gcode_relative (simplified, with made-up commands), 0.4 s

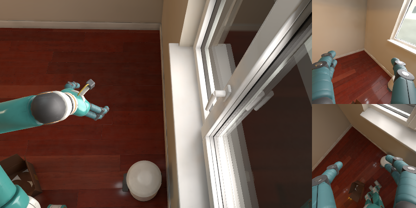R 341 -465 1411, 54 -18 -82, -64 -73 -26, 102, tips 0 -61 146, 12 58 147, -12 58 147. L 313 262 1394, 81 -51 -29, -53 -85 0, 126, tips 0 75 145, 12 -74 147, -12 -74 147. Camera -25 -630 2098, 45 -6 -89, -3 -100 5

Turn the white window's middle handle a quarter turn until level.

T1 G91 G1 X3.5 Y-66.1 Z-18.4 A2.2 B-6.4 C-14.2 S95.6
T1 M100 (thumb) 0.0 -0.2 0.9
T1 M100 (index) 0.0 -0.2 -0.4
T1 M100 (middle) 0.0 -0.2 -0.4
